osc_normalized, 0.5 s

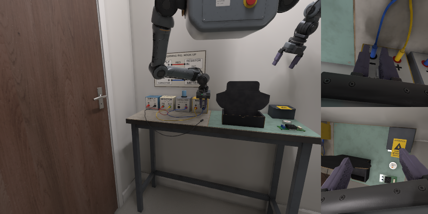R 289 -458 348, 37 20 -91, 1 -98 -21, 94. L 403 -8 67, 27 -8 -96, 30 95 0, 22. Base. Camera -731 231 324, 97 7 -22, 7 -100 -3

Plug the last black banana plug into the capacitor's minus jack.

[0.000, 0.000, 0.000, 0.000, 0.000, 0.000, -1.00, -0.633, 0.169, 0.045, 0.004, 0.005, -0.219, 0.53, 0.000, 0.000, 0.000]
